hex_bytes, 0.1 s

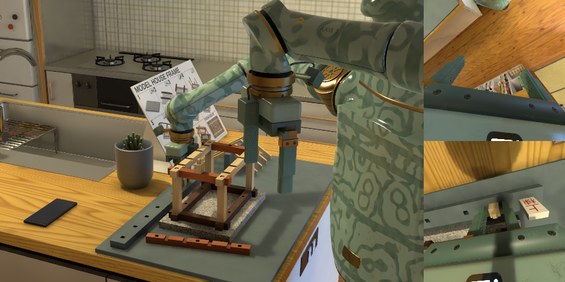R -77 686 1544, 1 100 -1, 40 0 92, 31. L 87 353 837, 0 100 0, 35 0 -94, 110. Base. Camera 732, 0 34 94, 100 -1 0

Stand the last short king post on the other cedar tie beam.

800800800800800800FFF800800800800800800000800800800
